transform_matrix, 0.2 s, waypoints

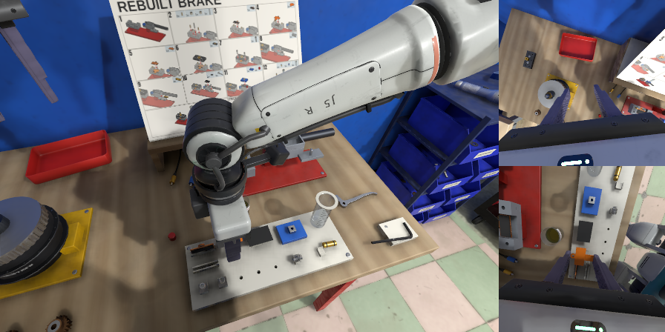R 344 38 58, 0 0 -100, -96 -28 0, 55. L 455 341 286, 18 18 -97, 70 -71 0, 60. Base. Head 0 48. Camera 149 0 481, 67 0 -74, 0 -100 0
right matrix: 0.282 -0.960 0.002 0.344 -0.960 -0.282 0.002 0.038 -0.001 -0.003 -1.000 0.058; gripper: 0.055
left matrix: 0.687 0.703 0.183 0.455 0.679 -0.711 0.182 0.341 0.259 -0.001 -0.966 0.286; gripper: 0.060
base: 0.000 0.000 0.000
head: 0.000 0.836

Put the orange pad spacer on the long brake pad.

right matrix: 0.282 -0.959 0.000 0.368 -0.959 -0.282 0.001 0.038 -0.001 -0.001 -1.000 0.094; gripper: 0.045
left matrix: 0.687 0.703 0.184 0.455 0.679 -0.712 0.182 0.341 0.259 -0.001 -0.966 0.286
head: -0.001 0.836
